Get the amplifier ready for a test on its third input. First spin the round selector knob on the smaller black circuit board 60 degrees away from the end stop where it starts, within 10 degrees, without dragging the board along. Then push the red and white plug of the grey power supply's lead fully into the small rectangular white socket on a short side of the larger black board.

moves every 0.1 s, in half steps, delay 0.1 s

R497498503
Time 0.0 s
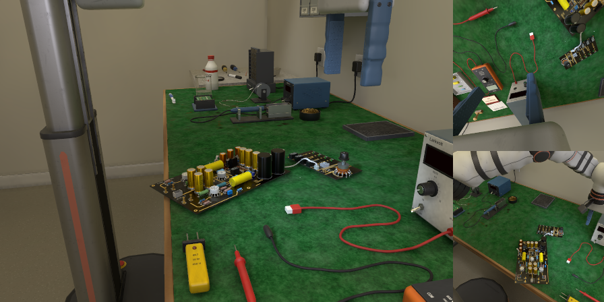C520 R540520385500600500485500599096e486435416

R496498502
R489496498
R477494489500500503500
R464492480503500506500
R452492475504500507500
R444496472505500510500
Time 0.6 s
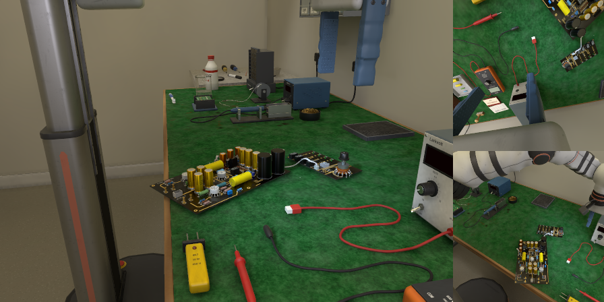C520 R536519383498600501485499599096e482435412

R437500474505498510500
R431506480506496511500
R433516487507492512500
R440524496507490512500
R451530509507488510500
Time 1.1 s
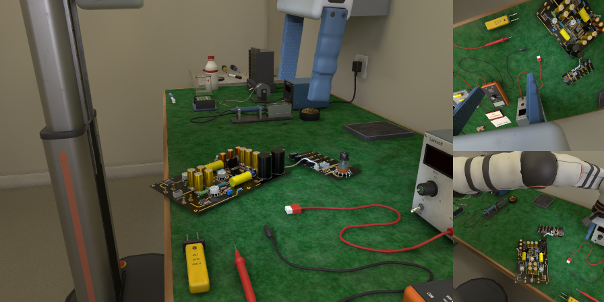C520 R519521375489599507482491598096e468442401

R468536522506486505500e451592473
R488540536503484503500e463604487
R512542549500486497500
R534540560497490492500
R555536570497494486500
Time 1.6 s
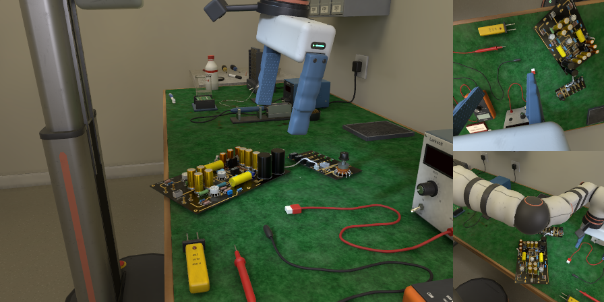C520 R514531382484598509470487595096e458466396

R571528583497500480500
R581518589496504475500
R584504592498508470500
R581490592499510472500
R578480589502512472500
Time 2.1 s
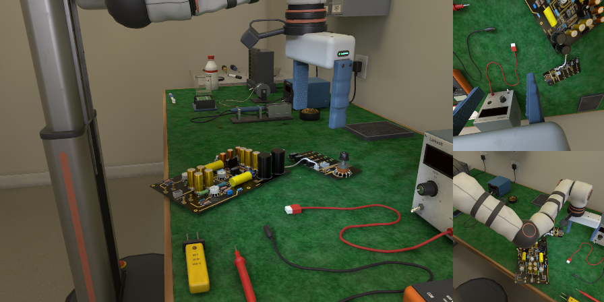C520 R534537404505600505469496595096e464493408

R571472583502514472500
R559466574502512474500
R546464565505510477500
R537468554506510481500
R525474540504508487500
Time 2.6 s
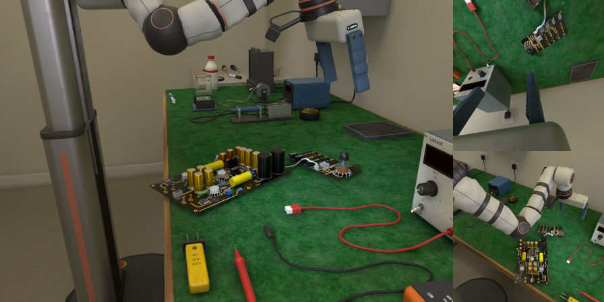C520 R553529426530595505481501598096e474505426

R516480526503504491500
R509490514503502494500
hold
hold
R496498502
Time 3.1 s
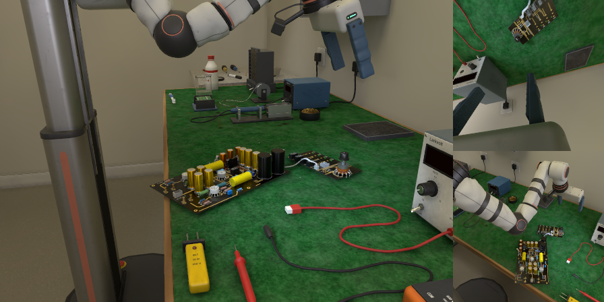C520 R557525432537593506485500599096e477506432

hold
R499500501
R499508501e500510500
R499522501e500524500
R499534501e500536500
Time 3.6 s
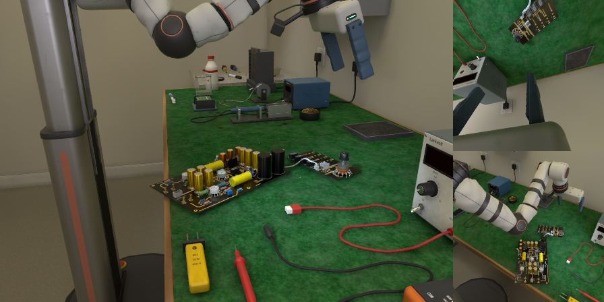C520 R557526432537593506485500599096e477507432

R499544501e500542500
R499552501e497546500
R497548503e497544500
R497540503e500540500
R499538501e500538500
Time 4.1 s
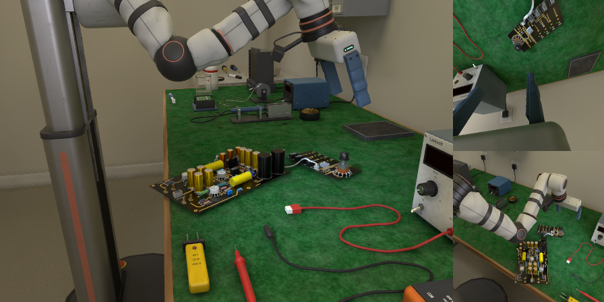C520 R557539432537593506485500599096e476519432

R499538501e500538500
R499538501e500538500
R499536501e500538500
R499538501e500538500
R499534501e501538499
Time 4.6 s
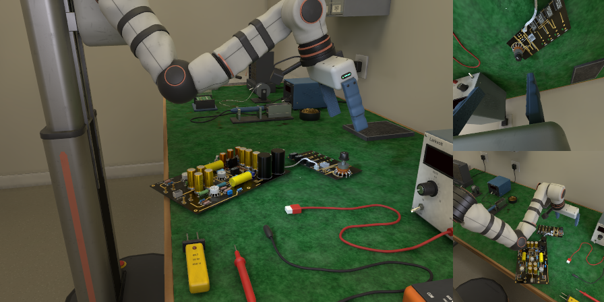C520 R557550432537593506485500599096e476530432

R499536501e501540499
R499538501e501540499
R499532501e501538499
R499518501e504528498
hold
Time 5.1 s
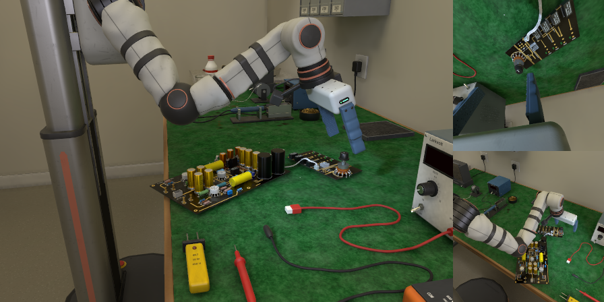C520 R557560432537593506485500599096e477541432

hold
hold
hold
R499502501500500500472
R503512500
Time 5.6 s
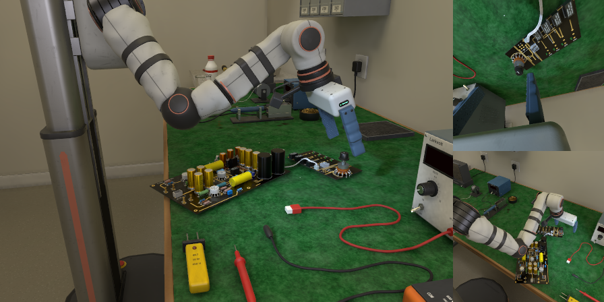C520 R557561432537593506485500599096e477542432

R507522496500500500460
R510528495500500500464
R514532497499500499476
R513530498
R508522500500500500494
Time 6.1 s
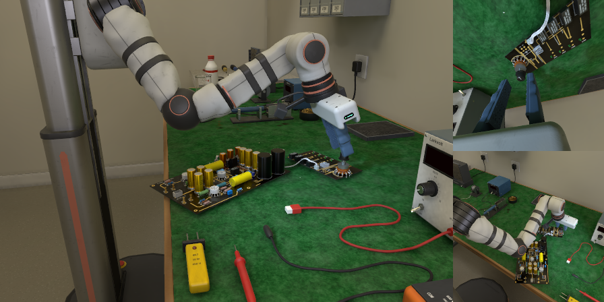C520 R560567431537593506485500599032e477543434

R504512496
R503506494
hold
hold
R499498501499502499484
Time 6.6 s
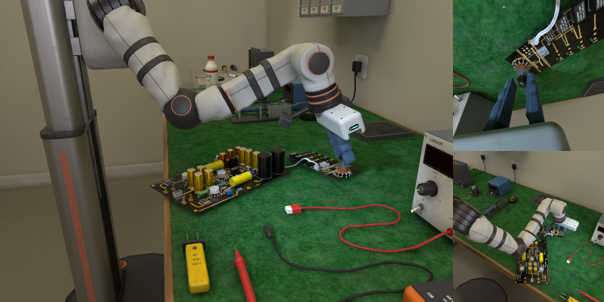C520 R562571429537593506484499599026e478543434

hold
R499498501500500500500
hold
hold
hold
hold
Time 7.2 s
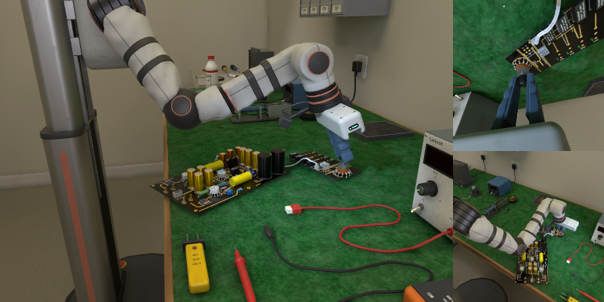C520 R562571429537593506485500599018e478543434

R497498503
R496496504
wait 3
R499502501500506500500
R499504501500514500500
R499504501500526500500
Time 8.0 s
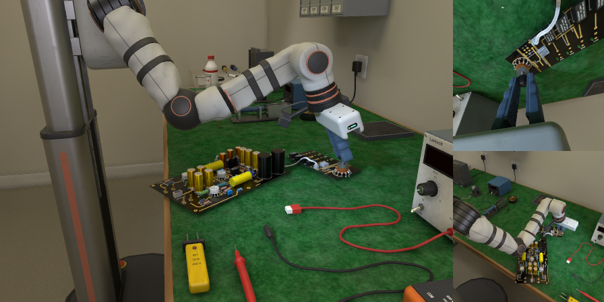C520 R562571430537593505487500599018e478544435

R500504503500534500500
R501504501500538500500
R501504501501538501500
R501504501500538503500
R501504501501538501500
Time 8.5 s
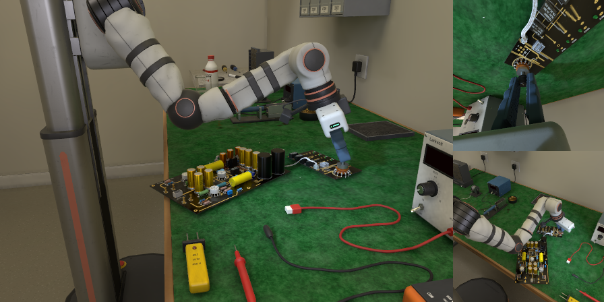C520 R562571429538592493518500598018e479545441

R501504501501538501500
R501504501501538501500
R501504501501536501500
R501504501501536501500
R501504501500538500500
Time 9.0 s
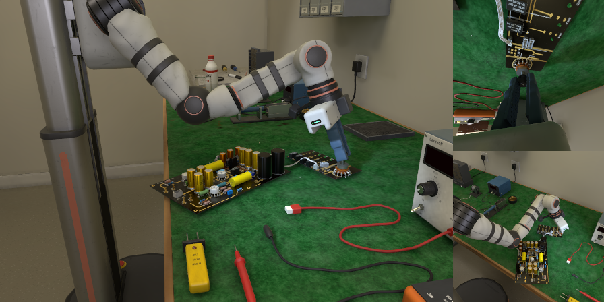C520 R563571429532593480552500585018e483545449

R503504500501538501500
R503502500501538501500
R501500501501534501517
R501500501501520501500
hold
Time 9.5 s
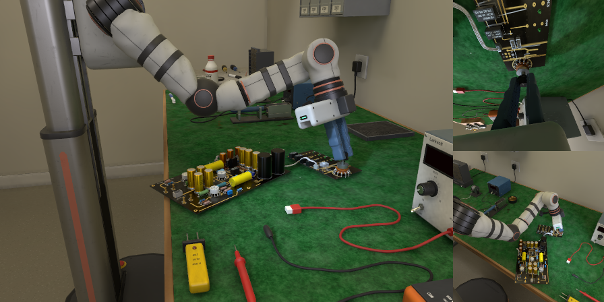C520 R563571428523593470579500562018e487541454

hold
hold
hold
R497496503
R499492504
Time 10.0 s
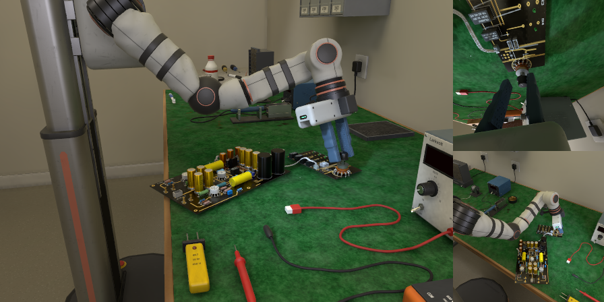C520 R564571429522593470580500560035e488541454

R500488506
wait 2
R499498501
hold
R499496501499502499500
R499482501500510500500
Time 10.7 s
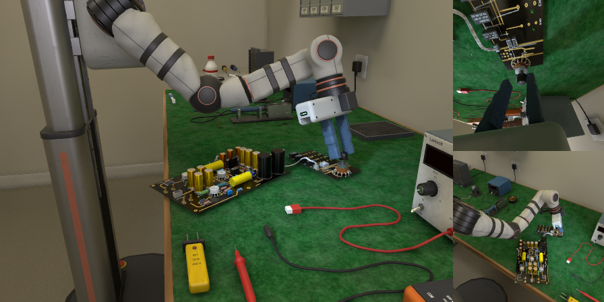C520 R564570429522593470580500560035e489540455

R497466500499518501500
R494460495499526501500
R493462488499532501500
R492472479497534503500
R492484473497534503500
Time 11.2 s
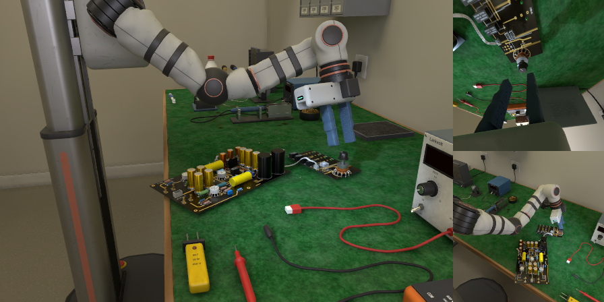C520 R563562428515593466590501543035e493535456

R489492471499534501500
R488498469497534500500
R483502468496536502500
R482504467497536503500
R481506468499534501500
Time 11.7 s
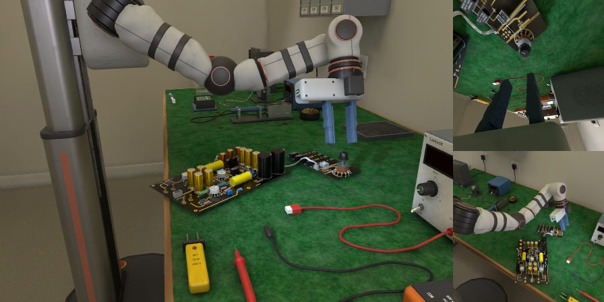C520 R560560419500592461599504510035e497529453

R481508468499534501500
R478508468499534501500
R476506467499534501500
R473508467499534501500
R472508468499536501500
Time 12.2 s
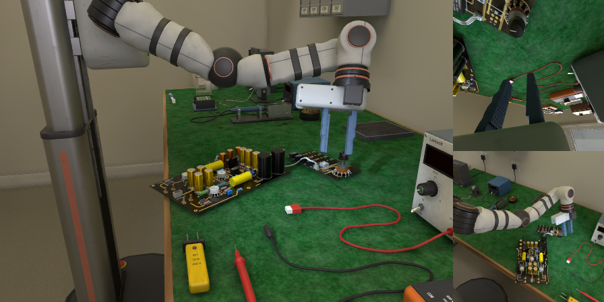C520 R555563409485591462597506476035e500524449

R472506468499536501500
R471504467497534500500
R469504468497534500500
R468504470499534499500
R468504473499534499500
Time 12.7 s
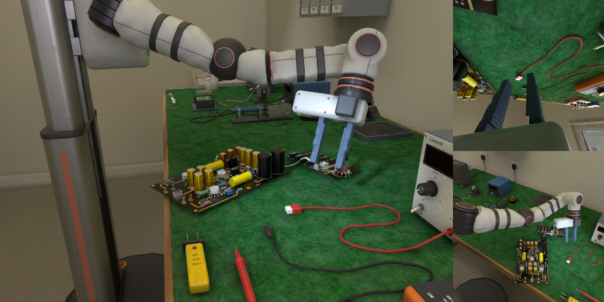C520 R548565400472590468583506444035e501519443

R465504473500534500500
R467504474500536500500
R467504477499536499500
R467504480498534496500
R467504480498534496500
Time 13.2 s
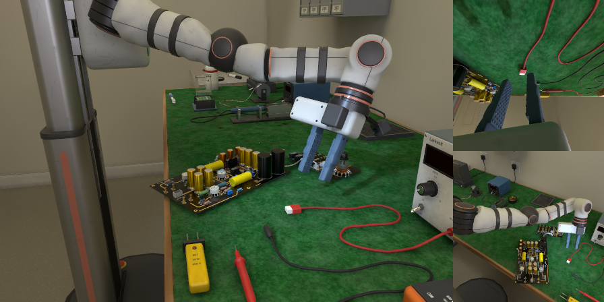C520 R539567392463591479559505419035e500515437

R470506483500534497500
R473510485501534496500
R478512491498534493500
R483514495497532492500
R487516499498526490500
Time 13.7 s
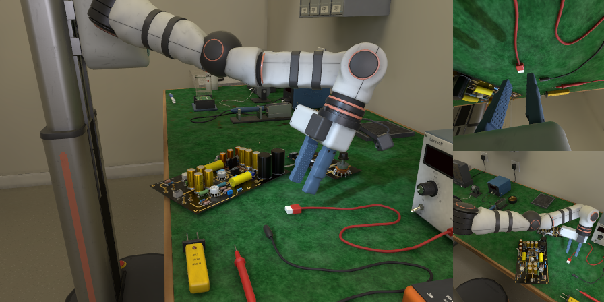C520 R532570387462592491529502404035e497517431

R494514503500518492500
R497506503500510497500
R497500503
hold
hold
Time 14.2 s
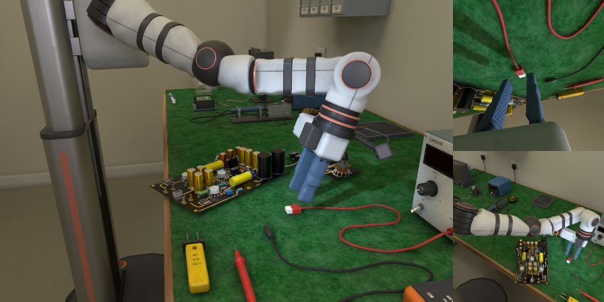C520 R531573387466594495514500401035e494520428

hold
hold
hold
R496498502
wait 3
R495512506
R492526509499500499495
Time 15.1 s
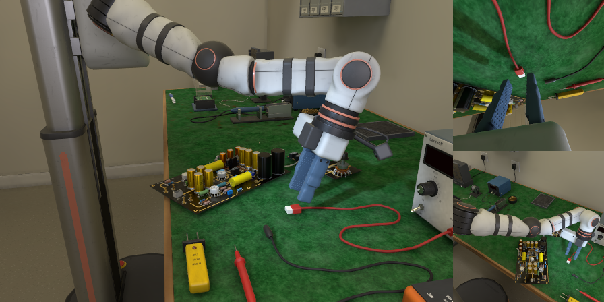C520 R531573386466594495514500401035e494520428

R493530510
R495526509500500500488
R496518510
R497510509
hold
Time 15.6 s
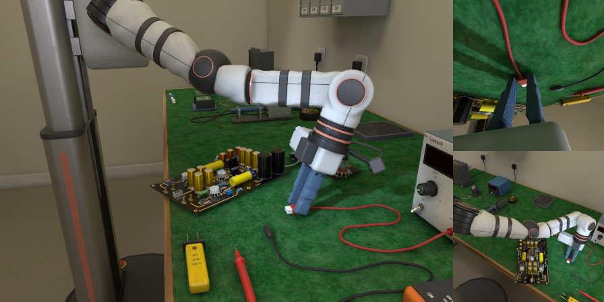C520 R530580388466594495514500401023e492524429

hold
R497502503500500500490
R497502503500500500490
R496502502500500500492
R496502502500500500492
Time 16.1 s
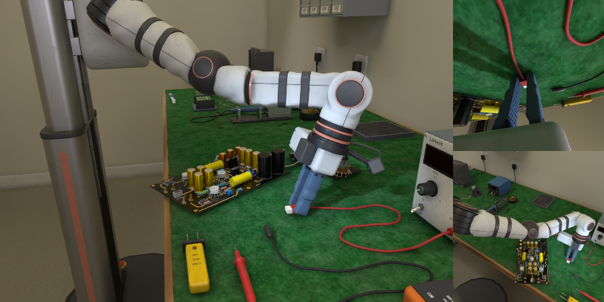C520 R530581389466594495514500401017e492524429

R496502502500500500492
hold
hold
R496498502
R496490502e500486500
R497478500e503470500
